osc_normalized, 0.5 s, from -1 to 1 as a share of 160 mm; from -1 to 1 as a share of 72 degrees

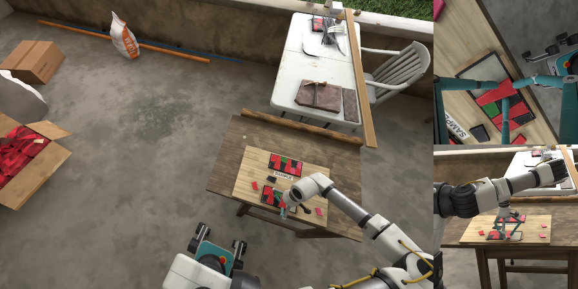R 466 -234 4, -5 -1 -100, -55 84 2, 32, tips 0 -22 167, 19 11 167, -20 12 167. Base. Camera 182 16 1025, 43 18 -89, 39 -92 -1

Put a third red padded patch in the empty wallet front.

[0.012, 0.012, -0.009, 0.000, 0.000, 0.000, 0.80, 0.000, 0.000, 0.000, 0.000, 0.000, 0.000, 0.000, 0.000, 0.000, 0.000, 0.000, 0.000]
